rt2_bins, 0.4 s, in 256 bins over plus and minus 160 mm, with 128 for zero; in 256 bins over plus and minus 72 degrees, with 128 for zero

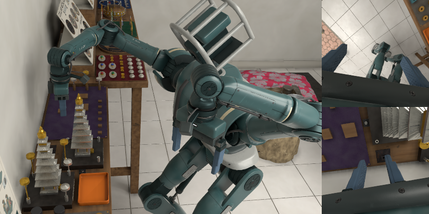R 522 -191 168, 2 -1 -100, 23 97 0, 38. L 323 382 337, 2 3 -100, 37 -93 -2, 110. Base. Camera 728 939 923, -40 -74 -55, -90 44 6

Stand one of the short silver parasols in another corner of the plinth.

0 88 66 117 126 123 122 166 128 128 128 128 128 128 0 128 128 128
